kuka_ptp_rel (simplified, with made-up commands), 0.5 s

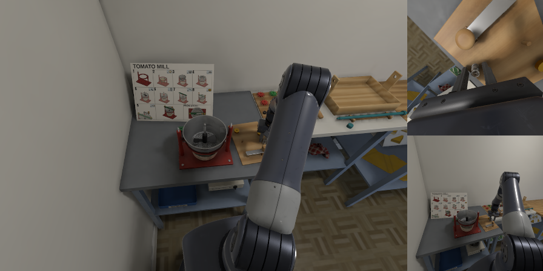R joints 32 63 70 0 47 -6, 515 -285 28, 0 0 -100, 44 90 0, 34. Torso joints 577. Base. Head -12 51. Camera 16 136 777, 62 -13 -78, -21 -98 0

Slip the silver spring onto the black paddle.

PTP_REL {A1 -0.01, A2 0.01, A3 -0.06, A4 -0.03, A5 0.11, A6 0.02}
GRIP(0.0)
